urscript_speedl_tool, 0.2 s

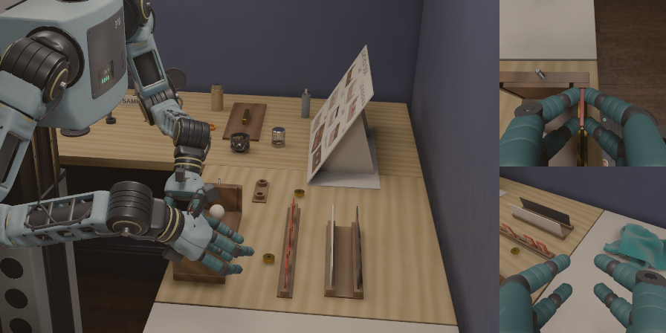R -14 688 1063, 75 57 33, 40 0 -91, 24, tips 19 -20 131, 19 20 131, -19 20 131, -19 -20 131. L -135 810 1318, -8 77 -64, -99 0 12, 0, tips 18 7 131, 19 -8 131, -19 -8 130, -19 7 130. Base. Camera 895, 1 44 90, 100 -1 0

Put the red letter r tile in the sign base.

speedl(in_tool([0.000, 0.000, 0.000, 0.00, 0.00, 0.00]), a=5) # right
rq_move(200) # right
set_thumb([0.000, 0.000, 0.000]) # right
set_index([0.000, 0.000, 0.000]) # right
set_middle([0.000, 0.000, 0.000]) # right
set_ring([0.000, 0.000, 0.000]) # right
speedl(in_tool([-0.003, 0.003, -0.002, 0.00, 0.00, 0.00]), a=5) # left
rq_move(255) # left
set_thumb([0.000, 0.000, 0.000]) # left
set_index([0.000, 0.000, 0.000]) # left
set_middle([0.000, 0.000, 0.000]) # left
set_ring([0.000, 0.000, 0.000]) # left
set_base([0.000, 0.000, 0.00])
